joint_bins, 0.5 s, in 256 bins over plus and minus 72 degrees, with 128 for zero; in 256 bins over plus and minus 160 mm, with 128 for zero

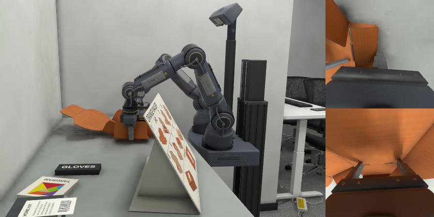R joints -10 46 20 95 6 31 -68, 475 106 18, 5 64 -76, -100 7 0, 100. L joints -7 29 -14 90 -5 62 -9, 493 240 35, -1 -16 -99, 11 98 -16, 0. Torso joints 369. Base. Camera 453 1565 422, -8 -98 -19, -100 8 1

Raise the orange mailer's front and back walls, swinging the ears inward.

128 128 128 128 128 128 128 232 122 123 132 124 134 139 135 0 128 128 128 128
